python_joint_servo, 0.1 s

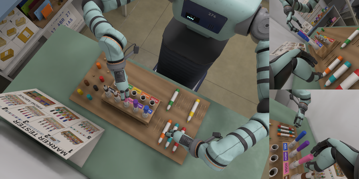R joints 81 55 -43 102 100 -86 45, 568 -98 222, 5 4 -100, 74 67 7, 27, tips 13 19 105, 18 59 105, 3 59 105. L joints 70 49 -41 70 136 -89 -34, 597 158 112, 1 -17 -98, -5 98 -17, 27, tips 12 -19 105, 17 -59 105, 3 -59 105. Torso joints 188. Base. Camera 747 77 922, -28 -20 -94, -54 84 -2
right.servo_j([1.409, 0.963, -0.755, 1.787, 1.750, -1.505, 0.781])
right.gripper.move(0.027)
right.move_thumb(0.013, 0.019, 0.105)
right.move_index(0.018, 0.059, 0.105)
right.move_middle(0.003, 0.059, 0.105)
left.servo_j([1.228, 0.861, -0.719, 1.230, 2.374, -1.560, -0.599])
left.gripper.move(0.027)
left.move_thumb(0.012, -0.019, 0.105)
left.move_index(0.017, -0.059, 0.105)
left.move_middle(0.003, -0.059, 0.105)
torso.move(0.188)
base.move(0.000, 0.000, 0.000)

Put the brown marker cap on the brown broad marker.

right.servo_j([1.354, 1.080, -0.716, 1.892, 1.812, -1.500, 0.779])
right.gripper.move(0.030)
right.move_thumb(0.013, 0.018, 0.105)
right.move_index(0.018, 0.060, 0.105)
right.move_middle(0.004, 0.061, 0.105)
left.servo_j([1.228, 0.861, -0.720, 1.230, 2.373, -1.559, -0.598])
left.gripper.move(0.026)
